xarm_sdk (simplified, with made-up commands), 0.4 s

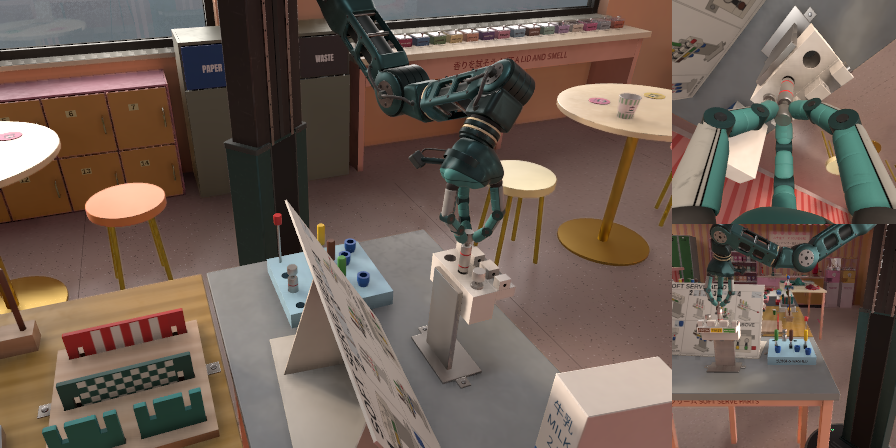R 553 -325 277, 12 -8 -99, 46 89 -1, 12, tips 0 -15 152, 12 7 152, -11 7 152. Base. Camera 750 -1090 750, -44 74 -52, 86 51 0
arm.set_servo_cartesian([553.0, -325.4, 276.6, -179.3, 8.1, 153.0])
arm.set_gripper_position(67)
arm.move_thumb(0.0, -15.0, 151.7)
arm.move_index(12.3, 7.1, 152.2)
arm.move_middle(-11.3, 6.5, 151.8)
base.move(0.0, 0.0, 0.0)

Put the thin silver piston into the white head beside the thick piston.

arm.set_servo_cartesian([553.5, -324.8, 274.0, -179.3, 8.0, 153.0])
arm.set_gripper_position(65)
arm.move_thumb(0.0, 6.2, 139.4)
arm.move_index(-14.7, -10.9, 131.2)
arm.move_middle(15.0, -8.9, 132.6)
base.move(-0.3, 0.0, 0.0)
